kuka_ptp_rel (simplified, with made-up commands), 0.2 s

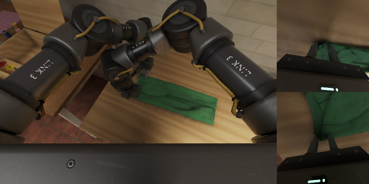R joints 91 -18 -121 88 -72 -5 39, 441 29 16, 17 -18 -97, -38 -92 10, 31. L joints 88 -16 -131 47 -56 34 -42, 570 -24 16, -14 -5 -99, -38 -92 10, 35. Torso joints 738. Base. Head 0 60. Camera 116 1 617, 50 0 -87, 0 -100 0

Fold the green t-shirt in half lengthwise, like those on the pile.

R: PTP_REL {A1 -0.03, A2 -0.42, A3 -0.19, A4 -0.51, A5 -0.56, A6 0.68, A7 -0.18}
R: GRIP(28.8)
L: PTP_REL {A1 -0.10, A2 0.56, A3 0.50, A4 0.26, A5 0.63, A6 0.28, A7 -0.51}
L: GRIP(30.4)
